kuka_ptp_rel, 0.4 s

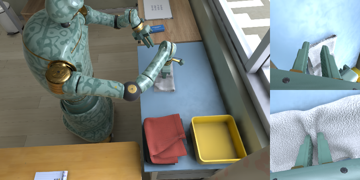R joints 89 11 -71 69 112 -123 -80, 605 -59 818, 0 -1 -100, -5 -100 1, 11. L joints 59 30 -37 127 89 -128 -12, 535 124 893, 51 -26 -82, 74 -36 57, 22. Torso joints 195. Base. Camera 466 -729 1695, -4 55 -83, 100 -3 -6

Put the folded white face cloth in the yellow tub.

R: PTP_REL {A1 1.69, A2 0.25, A3 -0.17, A4 0.63, A5 2.47, A6 -1.53, A7 1.53}
R: GRIP(7.2)
L: PTP_REL {A1 -0.01, A2 0.08, A3 -0.01, A4 0.17, A5 0.07, A6 -0.04, A7 0.13}
